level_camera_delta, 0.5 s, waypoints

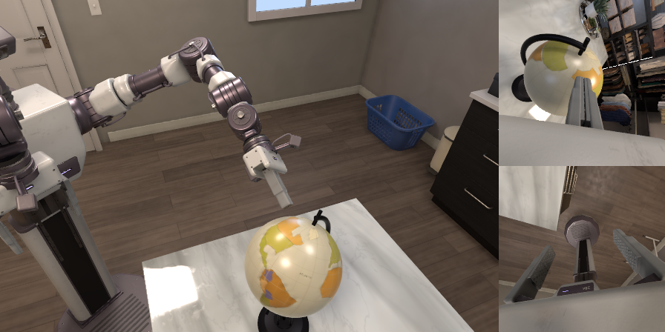R -380 488 412, 0 100 0, -61 0 -79, 104. L 83 514 480, 41 44 -80, -46 -66 -60, 0. Camera 878, 0 64 77, 100 0 0

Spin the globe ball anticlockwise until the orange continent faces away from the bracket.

R503501499500500500500 L532537511500500500500
